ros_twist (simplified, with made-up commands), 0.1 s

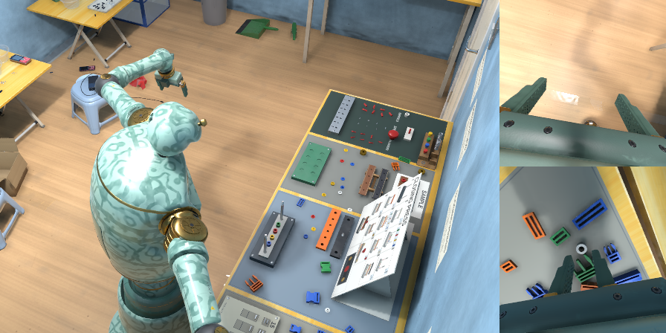R 215 -784 53, 0 0 -100, -91 -42 0, 30. L 290 734 98, 17 19 -97, 73 -68 0, 110. Base. Camera -25 -1032 1479, 25 64 -73, 93 -35 1

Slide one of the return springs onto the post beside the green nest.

right_twist: {linear: {x: 0.010, y: -0.005, z: -0.076}, angular: {x: 0.00, y: 0.00, z: 0.00}}
right_gripper: {position: 0.030}
left_twist: {linear: {x: 0.000, y: 0.000, z: 0.000}, angular: {x: 0.00, y: 0.00, z: 0.00}}
left_gripper: {position: 0.110}
cmd_vel: {linear: {x: 0.000, y: 0.000}, angular: {z: 0.00}}
